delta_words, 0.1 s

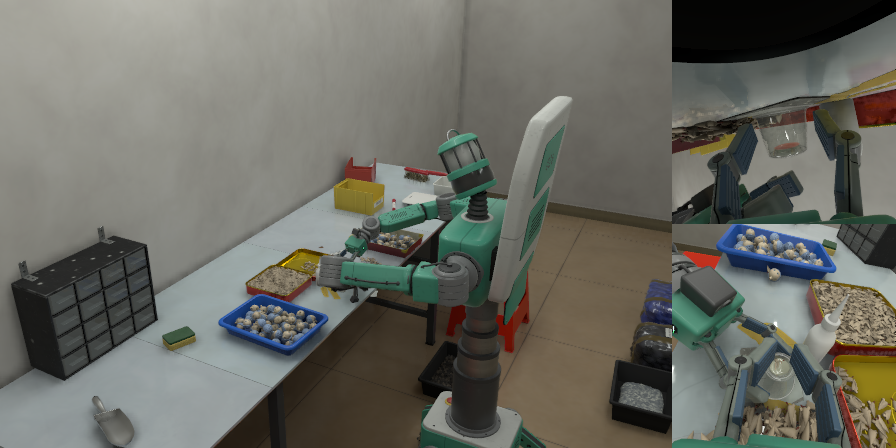R 1 1105 2191, -58 41 -70, -77 0 64, 17. L -4 1165 2175, -45 45 77, -86 1 -50, 58. Base. Camera 1346, -1 39 92, 100 1 0

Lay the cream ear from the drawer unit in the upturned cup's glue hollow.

R right 17 up 34 away 22 tipaway 0 L up 1 tipaway 0 B500500500
